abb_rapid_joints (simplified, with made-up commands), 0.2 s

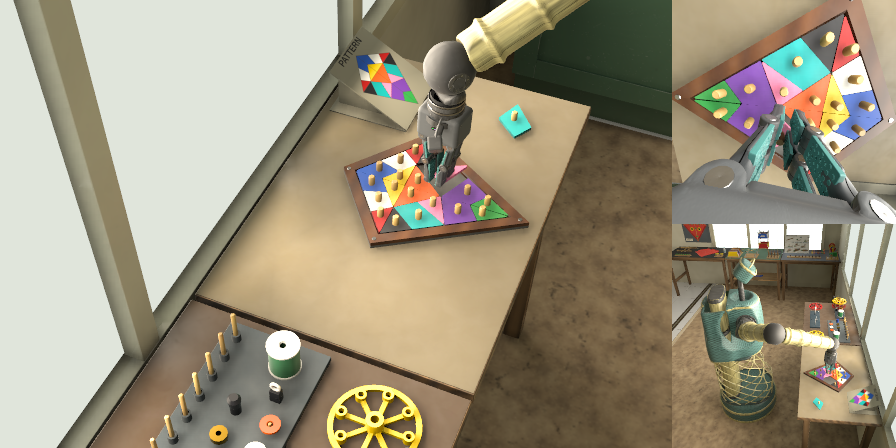R joints 150 53 12 113 -67 -59 -38, 640 -452 68, 1 0 -100, 93 -36 1, 11. Torso joints 479. Base. Camera 523 787 1281, 16 -65 -74, -97 -23 -2
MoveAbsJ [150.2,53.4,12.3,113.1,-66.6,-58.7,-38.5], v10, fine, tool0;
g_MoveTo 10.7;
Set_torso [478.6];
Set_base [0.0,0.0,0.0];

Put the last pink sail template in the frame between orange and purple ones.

MoveAbsJ [149.1,53.1,12.3,112.9,-66.5,-58.2,-38.5], v40, fine, tool0;
g_MoveTo 6.8;
